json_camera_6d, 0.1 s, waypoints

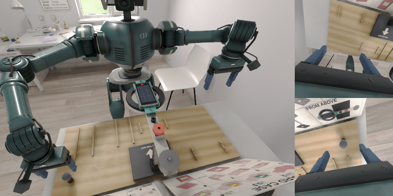R -314 262 497, -2 74 67, -97 14 -18, 86. L 293 -55 576, -1 74 67, -97 14 -18, 96. Base. Camera 659, 1 -74 -67
{"right": {"position": [-0.314, 0.262, 0.497], "rotation": [0.233, 0.656, -0.718, -0.972, 0.144, -0.184], "gripper": 0.086}, "left": {"position": [0.293, -0.055, 0.576], "rotation": [0.228, 0.656, -0.719, -0.974, 0.142, -0.178], "gripper": 0.096}, "base": [0.000, 0.000, 0.000]}

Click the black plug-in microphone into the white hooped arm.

{"right": {"position": [-0.314, 0.273, 0.507], "rotation": [0.243, 0.655, -0.715, -0.970, 0.156, -0.186], "gripper": 0.050}, "left": {"position": [0.293, -0.055, 0.577], "rotation": [0.227, 0.657, -0.719, -0.974, 0.146, -0.175], "gripper": 0.095}, "base": [0.001, 0.000, -0.001]}
